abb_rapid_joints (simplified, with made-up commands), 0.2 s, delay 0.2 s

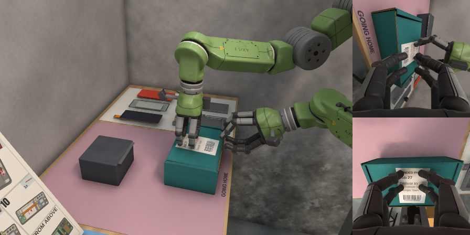R joints -26 4 35 57 140 119 -104, 490 1 897, 0 0 -100, -2 -100 0, 29, tips 18 -23 147, 18 23 146, -18 25 147, -18 -26 147. L joints -66 -27 7 107 99 78 58, 381 7 923, 87 -2 -49, 49 -1 87, 16, tips 18 16 146, 18 -16 147, -18 -16 146, -18 16 147. Torso joints 837. Base. Camera 384 658 1342, 19 -85 -50, -97 -23 3
T_ROB_R: MoveAbsJ [-25.8,4.2,35.3,57.4,139.6,119.2,-103.6], v10, fine, tool0;
T_ROB_R: g_MoveTo 29.2;
T_ROB_R: Set_thumb [18.4,-22.5,146.7];
T_ROB_R: Set_index [18.4,22.6,146.3];
T_ROB_R: Set_middle [-18.4,24.5,147.1];
T_ROB_R: Set_ring [-18.4,-25.7,147.3];
T_ROB_L: MoveAbsJ [-66.1,-26.7,6.5,106.7,98.7,78.5,57.9], v10, fine, tool0;
T_ROB_L: g_MoveTo 15.6;
T_ROB_L: Set_thumb [18.4,15.6,146.2];
T_ROB_L: Set_index [18.4,-16.0,146.6];
T_ROB_L: Set_middle [-18.4,-15.9,146.4];
T_ROB_L: Set_ring [-18.4,15.6,146.6];
Set_torso [836.6];
Set_base [0.0,0.0,0.0];

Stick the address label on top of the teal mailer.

T_ROB_R: MoveAbsJ [-26.8,-0.5,37.1,60.9,139.0,120.5,-103.4], v100, fine, tool0;
T_ROB_R: g_MoveTo 32.0;
T_ROB_R: Set_thumb [18.4,-22.2,147.2];
T_ROB_R: Set_index [18.4,25.1,148.2];
T_ROB_R: Set_middle [-18.4,23.5,147.1];
T_ROB_R: Set_ring [-18.4,-23.7,147.3];
T_ROB_L: MoveAbsJ [-77.4,-32.3,7.6,111.9,92.7,91.3,58.5], v300, fine, tool0;
T_ROB_L: Set_thumb [18.4,15.2,146.1];
T_ROB_L: Set_index [18.4,-15.6,146.5];
T_ROB_L: Set_middle [-18.4,-16.0,146.3];
T_ROB_L: Set_ring [-18.4,15.7,146.5];
Set_base [0.1,0.0,0.0];
